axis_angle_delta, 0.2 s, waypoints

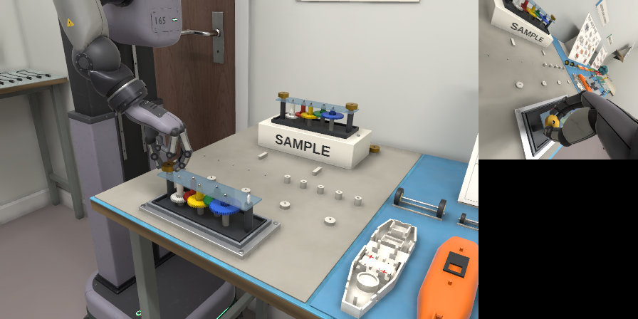R 372 -250 79, 0 2 -100, 89 45 1, 17, tips 12 23 105, 20 52 105, 5 54 105, -8 35 48. Base. Camera 822 -649 342, -55 73 -40, 80 60 0

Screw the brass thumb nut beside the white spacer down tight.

position: 0.1 -0.2 -0.1; rotation: -0.02 0.00 -1.00 27.5; gripper: 0.2; thumb: 0.1 1.8 -0.6; index: -0.2 -0.8 -0.2; middle: -0.1 -0.8 -0.3; ring: 0.0 0.1 -0.1
base: 0.0 0.0 0.0
